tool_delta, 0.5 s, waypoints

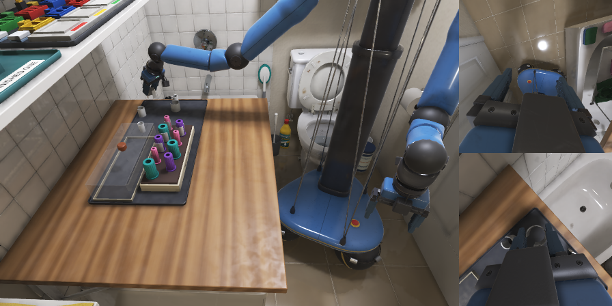R -393 591 1141, -41 87 28, 57 1 82, 41. L 401 628 433, 0 100 0, -89 0 46, 94. Camera 683, -3 66 75, 100 4 0

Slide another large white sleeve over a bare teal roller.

R408377400531500445497 L500500500500500500500
